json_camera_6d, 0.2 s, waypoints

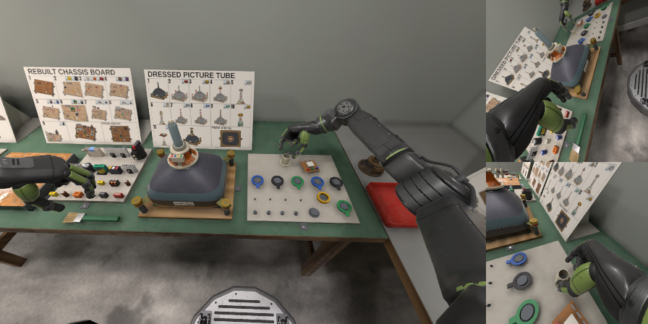R 165 -41 668, -37 84 40, -69 -53 49, 28, tips 15 17 124, 15 77 126, 6 43 74, -10 40 66, -21 39 59. L -380 83 407, -1 67 74, -73 50 -46, 41, tips 15 -19 124, 24 -75 125, 7 -75 125, -10 -40 66, -22 -40 59. Base. Head 2 47. Camera 523, 0 -68 -73
{"right": {"position": [0.165, -0.041, 0.668], "rotation": [-0.625, 0.098, -0.775, -0.690, -0.534, 0.488], "gripper": 0.028, "thumb": [0.015, 0.017, 0.124], "index": [0.015, 0.077, 0.126], "middle": [0.006, 0.043, 0.074], "ring": [-0.010, 0.040, 0.066], "little": [-0.021, 0.039, 0.059]}, "left": {"position": [-0.380, 0.083, 0.407], "rotation": [0.679, 0.545, -0.491, -0.734, 0.497, -0.462], "gripper": 0.041, "thumb": [0.015, -0.019, 0.124], "index": [0.024, -0.075, 0.125], "middle": [0.007, -0.075, 0.125], "ring": [-0.010, -0.040, 0.066], "little": [-0.022, -0.040, 0.059]}, "base": [0.000, 0.000, 0.000], "head": [0.031, 0.821]}

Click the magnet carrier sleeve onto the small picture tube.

{"right": {"position": [0.165, -0.030, 0.682], "rotation": [-0.625, 0.098, -0.775, -0.689, -0.535, 0.489], "gripper": 0.028, "thumb": [0.015, 0.017, 0.124], "index": [0.015, 0.077, 0.126], "middle": [0.006, 0.044, 0.074], "ring": [-0.010, 0.040, 0.066], "little": [-0.021, 0.039, 0.058]}, "left": {"position": [-0.380, 0.083, 0.406], "rotation": [0.667, 0.552, -0.501, -0.745, 0.488, -0.455], "gripper": 0.041, "thumb": [0.015, -0.019, 0.124], "index": [0.024, -0.075, 0.125], "middle": [0.007, -0.075, 0.125], "ring": [-0.010, -0.041, 0.065], "little": [-0.022, -0.040, 0.059]}, "base": [0.000, 0.000, 0.000], "head": [0.023, 0.821]}
